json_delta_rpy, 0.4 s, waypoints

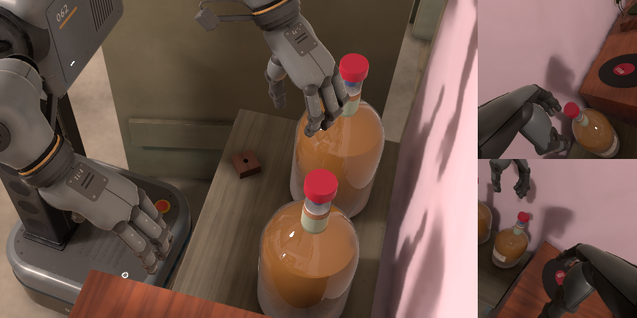R 431 -427 456, 0 0 -100, 100 0 0, 96, tips 17 -13 122, 29 106 124, 6 107 125, -18 107 121. L 581 -169 466, 3 -2 -100, -91 41 -4, 49, tips 17 -14 124, 26 -79 125, 6 -79 125, -15 -79 121. Camera 724 -774 1182, -21 56 -80, 93 36 0

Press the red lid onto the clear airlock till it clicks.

{"right": {"position": {"x": -0.8, "y": -0.6, "z": -0.1}}, "left": {"position": {"x": -12.5, "y": 8.2, "z": 4.3}, "rotation": {"roll": 0.2, "pitch": 0.4, "yaw": 0.0}, "grip": 0.52, "thumb": {"thumb_x": 0.1, "thumb_y": 0.6, "thumb_z": 0.0}, "index": {"index_x": -0.2, "index_y": -0.3, "index_z": -0.1}, "middle": {"middle_x": 0.0, "middle_y": -0.4, "middle_z": 0.0}, "ring": {"ring_x": -0.2, "ring_y": -1.2, "ring_z": 0.0}}}
